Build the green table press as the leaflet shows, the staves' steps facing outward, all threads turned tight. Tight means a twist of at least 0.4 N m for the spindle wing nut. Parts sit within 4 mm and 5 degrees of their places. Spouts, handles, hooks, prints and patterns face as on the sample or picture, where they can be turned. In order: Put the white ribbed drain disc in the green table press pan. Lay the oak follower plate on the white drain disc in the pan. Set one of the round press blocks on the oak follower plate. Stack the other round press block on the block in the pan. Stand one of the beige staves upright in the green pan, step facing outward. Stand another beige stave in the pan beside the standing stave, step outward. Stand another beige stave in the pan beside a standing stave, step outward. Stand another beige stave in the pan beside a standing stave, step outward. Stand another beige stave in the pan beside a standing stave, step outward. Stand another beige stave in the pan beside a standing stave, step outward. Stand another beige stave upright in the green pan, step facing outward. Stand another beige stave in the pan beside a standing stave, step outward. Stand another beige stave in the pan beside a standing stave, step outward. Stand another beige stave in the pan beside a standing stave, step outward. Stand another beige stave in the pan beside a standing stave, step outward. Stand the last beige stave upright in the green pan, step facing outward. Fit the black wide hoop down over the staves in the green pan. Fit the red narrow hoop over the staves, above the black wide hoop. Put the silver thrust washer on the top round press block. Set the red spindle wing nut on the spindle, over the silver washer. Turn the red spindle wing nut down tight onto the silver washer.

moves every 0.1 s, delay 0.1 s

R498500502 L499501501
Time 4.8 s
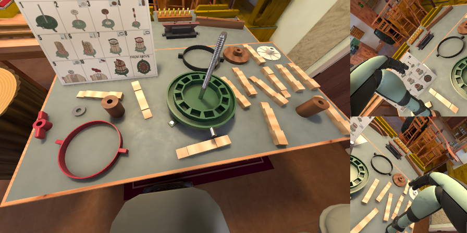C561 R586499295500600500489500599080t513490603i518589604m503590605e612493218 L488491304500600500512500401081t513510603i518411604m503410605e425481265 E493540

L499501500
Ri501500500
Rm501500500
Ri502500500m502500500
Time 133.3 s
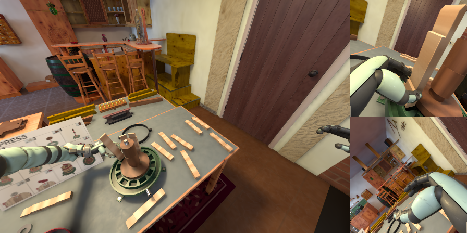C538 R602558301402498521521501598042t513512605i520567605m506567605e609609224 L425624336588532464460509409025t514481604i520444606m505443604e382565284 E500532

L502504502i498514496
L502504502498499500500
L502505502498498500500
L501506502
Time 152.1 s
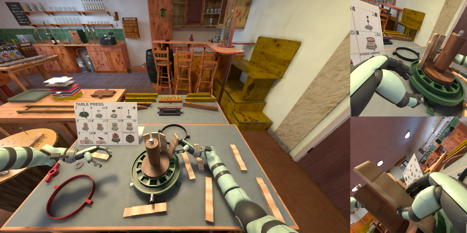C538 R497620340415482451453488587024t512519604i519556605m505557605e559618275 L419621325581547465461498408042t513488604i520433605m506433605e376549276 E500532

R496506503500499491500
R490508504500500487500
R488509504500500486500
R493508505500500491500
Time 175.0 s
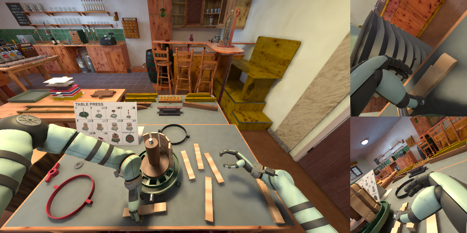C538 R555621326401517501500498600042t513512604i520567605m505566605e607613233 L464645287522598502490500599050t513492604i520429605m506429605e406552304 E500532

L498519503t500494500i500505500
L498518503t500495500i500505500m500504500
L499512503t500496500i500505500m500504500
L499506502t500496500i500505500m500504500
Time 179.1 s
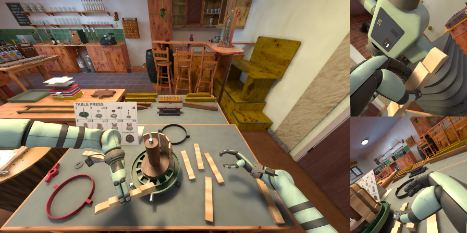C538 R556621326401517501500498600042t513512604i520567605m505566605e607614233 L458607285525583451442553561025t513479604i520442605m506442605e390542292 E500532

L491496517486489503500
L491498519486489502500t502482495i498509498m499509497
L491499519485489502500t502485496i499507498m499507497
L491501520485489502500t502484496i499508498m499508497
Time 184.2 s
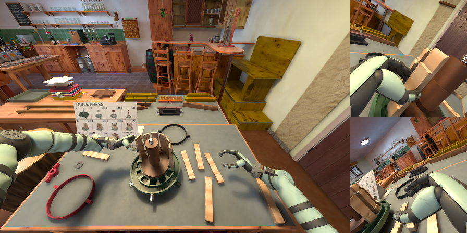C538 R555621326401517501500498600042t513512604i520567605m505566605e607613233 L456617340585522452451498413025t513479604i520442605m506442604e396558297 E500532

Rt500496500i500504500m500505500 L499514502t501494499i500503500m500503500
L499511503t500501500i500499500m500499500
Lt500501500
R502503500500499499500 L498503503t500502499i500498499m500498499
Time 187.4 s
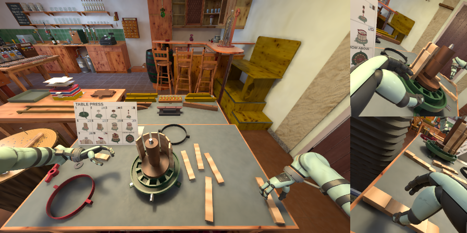C538 R604644295495593465401499511050t512508604i520571605m505571605e623594244 L419621327585522452451499413042t513488604i520434605m505433606e383562285 E500532

hold
R500501502500500500500
hold
R500503501t500503500i500497500m500497500
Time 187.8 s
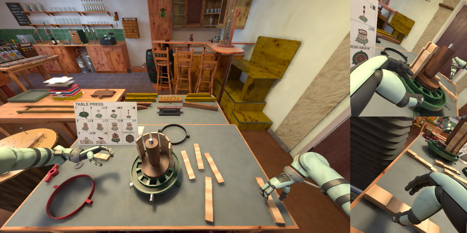C538 R605644295497594465400500510050t512508604i520571605m505571605e623594244 L419621326585522452451499413042t513488604i520434605m505433606e383562285 E500532

R500510501t500506500i500495500m500495500
R501517500500499500500e496510488
R501520500t500505500i500495500m500495500
R500519501t500504500i500495500m500495500
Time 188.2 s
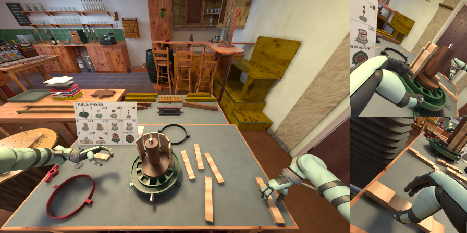C538 R605649295497594465400500509041t513513605i520567605m505567605e621596244 L419621326585522452451499413042t513488604i520434605m505433606e383562285 E500532

R500512502t500504500i500495500m500495500
R501506502t500504500i500495500m500495500
Rt500504500i500495500m500495500
Rt500504500i500495500
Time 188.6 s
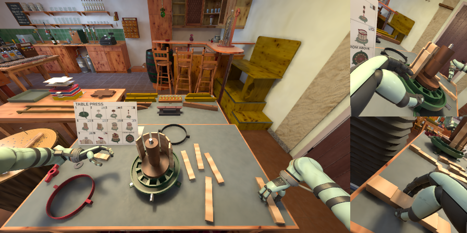C538 R605652295497594465400500509032t513517605i520561605m505562605e619599245 L419621326585522452451499413042t513488604i520434605m505433606e383562285 E500532

Rt500504500i500495500m500495500
Rt500499500i501500500m500495500
Rt500499500i500501500
Rt500506498i500497499m500499499
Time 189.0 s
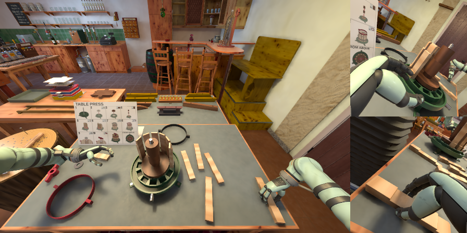C538 R605652295497594465400500509028t513517605i520558606m505558605e619599245 L419621326585522452451499413042t513488604i520434605m505433606e383562285 E500532

R501504501t501516496i499492498m500496498
Rt502524493i499488497m500492497
hold
R501501502m499491497
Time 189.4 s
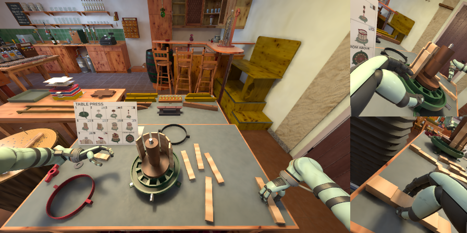C538 R605653295497594465400500509025t513520604i520557605m506558604e619599245 L419621326585522452451499413042t513488604i520434605m505433606e383562285 E500532

R500498503i498489497
R497492504t502518495i498490497m499492497
R493488505502500500500t502514497i498492498m500494498
R484485507506499500500
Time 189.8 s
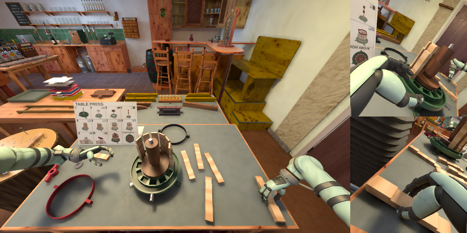C538 R604650295497594465400500509025t512520604i520558605m505558605e620598245 L419621326585522452451499413042t513488604i520434605m505433606e383562285 E500532

R475483510509497501500t502517496i499491498m500493498
R465483514512496502500t502520494i499490497m499492497
R457485516515496502500t502522493i499489497m499491497e491514486
R454485517517495502500i499488497e487519487
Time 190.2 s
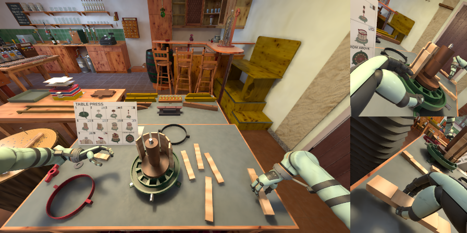C538 R591642300498598481400498504025t513520604i520558605m505558605e620599243 L419621326585522452451499413042t513488604i520434605m505433606e383562285 E500532

R453485516518495503500e486519490
R453485515518495503500t503521494e484520491
R453485514517495503500e481520493
R453486512517495504500e478521494
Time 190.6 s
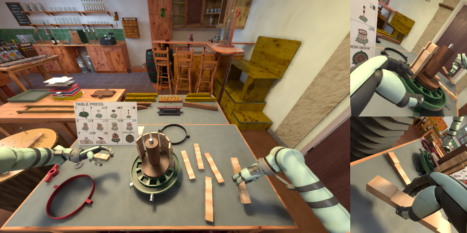C538 R570635308495600508400496495025t513520604i520558605m505558605e613608243 L419621326585522452451499413042t513488604i520434605m505433606e383562285 E500532

R453487511518495504500
R452487509518495504500
R452487507518495505500e470521493
R452488505518495505500e465522491
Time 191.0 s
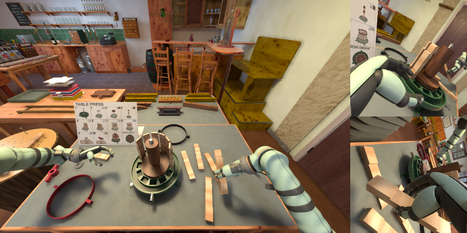C538 R548628312489593534401493485025t513520604i520558605m505558605e601617246 L419621326585522452451499413042t513488604i520434605m505433606e383562285 E500532

R452488503517495505500e463521490
R453489501517495505500e462519487
R453490499517495505500e460517482
R454490496517495506500e462514478
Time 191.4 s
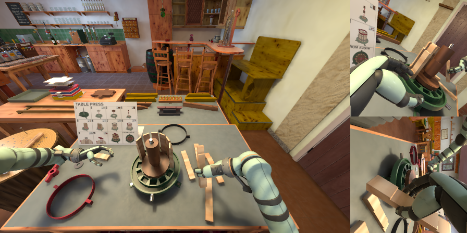C538 R526621314479580556403492476025t513520604i520558605m505558605e584625245 L419621326585522452451499413042t513488604i520434605m505433606e383562285 E500532

R456491494517495506500e477508478
R458493493517494507500e492504479
R462495491517494507500e498503478
R467497489517494507500e499502476
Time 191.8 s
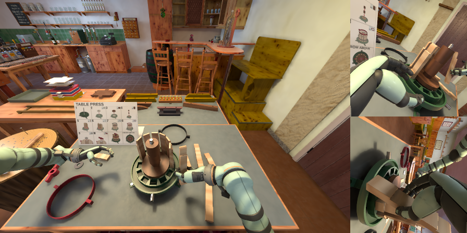C537 R506617311467560573407491466025t513520604i520558605m505558605e573629241 L419621326585522452451499413042t513488604i520434605m505433606e383562285 E500532

R472499489516494508500e504501475
R478502489516494508500e511499476
R485504489515494508500e513498476
R490506494513494507500
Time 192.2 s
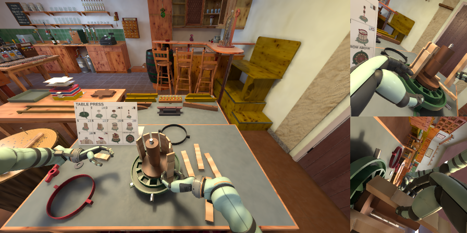C537 R494614306455536582411490456025t513520604i520558605m505558605e574630235 L419621326585522452451499413042t513488604i520434605m505433606e383562285 E500532

R493508499511495506500t501518495i498489497m500493498
R495509503507497504500t500514496i499491497m500494498
R496509506504498503500
R497508507i499491498
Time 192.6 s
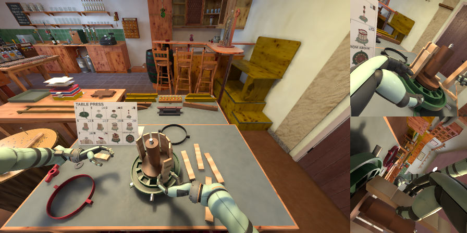C537 R490616306448520583414490449025t513520604i520558605m505558605e578629233 L419621326585522452451499413042t513488604i520434605m505433606e383562285 E500532

R498506506
R499504504500500500500
hold
hold
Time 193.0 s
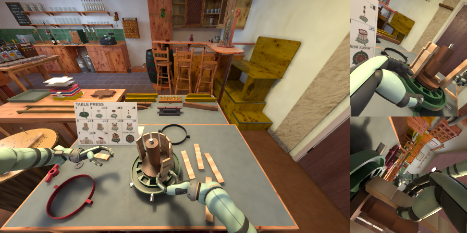C538 R489618308448519583415490449025t512520604i520557605m505558605e578629235 L419621326585522452451499413042t513488604i520434605m505433606e383562285 E500532

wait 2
R502502501
hold
R502502501
hold
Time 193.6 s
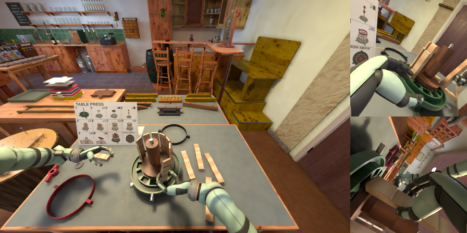C538 R489618307448519583415490449025t512520604i520557605m505558605e578629235 L419621326585522452451499413042t513488604i520434605m505433606e383562285 E500532

hold
hold
R500503502
R498504503500499500500
R497505504500498501500
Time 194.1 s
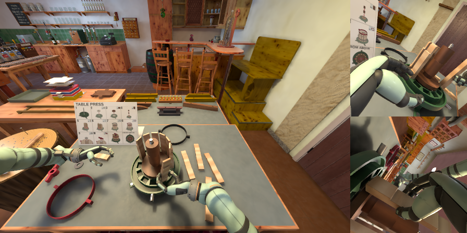C537 R489618308448519583415490449025t512520604i520557605m505558605e579628235 L419621326585522452451499413042t513488604i520434605m505433606e383562285 E500532

R498505504
R500506503
R502507501t502516496i499491497
R506506501t502518495i498490497m500493498
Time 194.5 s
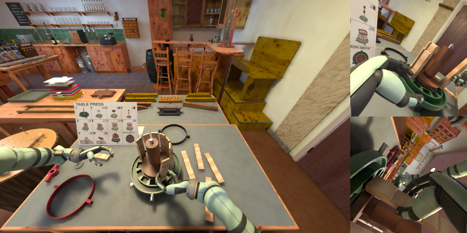C538 R488620308446518582416489447025t512520604i520557605m505558605e579628237 L419621326585522452451499413042t513488604i520434605m505433606e383562285 E500532

R508504501499500499500t502520494i498489496m500492497
R503504502497500496500t503521494i498488497m500491497
R496505504495500493500t502521494
R490506506494500490500e480505499
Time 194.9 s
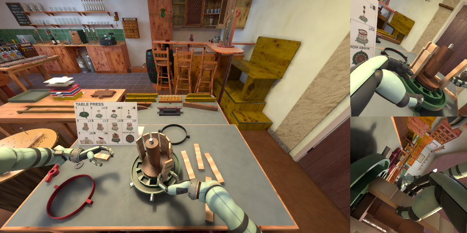C537 R489621309447523582415492448025t513520604i519558605m506557604e580628238 L419621326585522452451499413042t513488604i520434605m505433606e383562285 E500532

R489506507493501488500
R494504505495501492500
hold
R501502501
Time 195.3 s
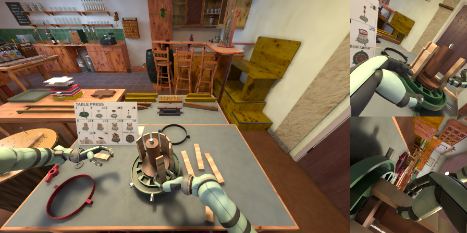C538 R486623310452536580414499449025t513520604i519557605m506558605e573629242 L419621326585522452451499413042t513488604i520434605m505433606e384562285 E500532

hold
R500503501t501516496i499491498m499494498
R500508501t500506499i500497499m500498499
R501512501t500499500i500501500m500501500
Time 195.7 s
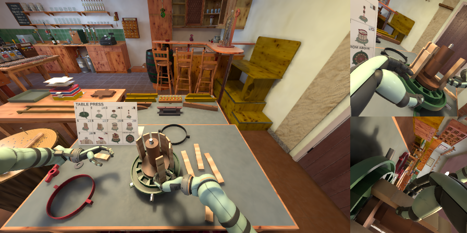C538 R485624310452536580414499449025t513520604i519557606m505558605e573629242 L419621326585522452451499413042t513488604i520434605m505433606e383562285 E500532

R501510501t500499500i500501500
Rt500498500i500502500m500502500
R503501498t500498500i500502500m500502500
R506500494t500495500i500506500m500506500
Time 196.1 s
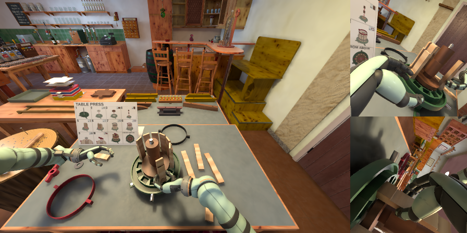C538 R486626310452536580414499449029t512517605i520560606m506560605e574629241 L419621326585522452451499413042t513488604i520434605m505433606e383562285 E500532

R509500491498500500500t500490500i500511500m500511500
R512500489496500499500
R515500491492501497500e506500482
R517500494489502496500
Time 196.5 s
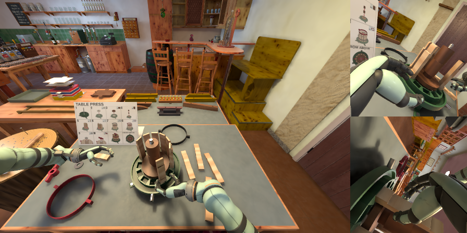C537 R490625305453540578414497449048t512509605i520569606m506570605e577629238 L419621326585522452451499413042t513488604i520434605m505433606e383562285 E500532

R518502499486502495500
R520504505483502494500
R520505509482503494500
R520505511482503494500
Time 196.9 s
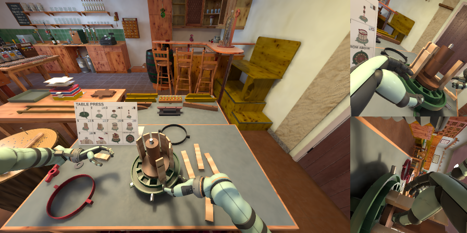C537 R498626305459561568412493453051t512507605i520571606m506571605e581627241 L419621326585522452451499413042t513488604i520434605m505433606e383562285 E500532

R521506513483503493500e515492519
R523507514483502493500e516490519
R523508515482502493500
R524508516482503493500
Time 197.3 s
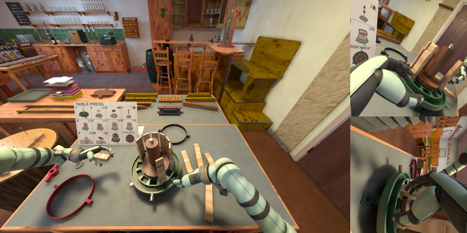C538 R508629309469580551409491459051t512507605i520571606m506571605e587623252 L419621326585522452451499413042t513488604i520434605m505433606e383562285 E500532

R525508518483503493500
R526509519483503493500
R528509519483503493500
R529509519483502493500
